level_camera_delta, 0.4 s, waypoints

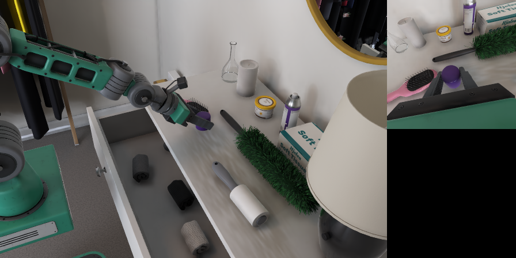R 42 732 932, 69 64 34, 44 0 -90, 45. Camera 967, 1 64 77, 100 -1 0

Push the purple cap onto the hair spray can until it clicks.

R546418501500501500490
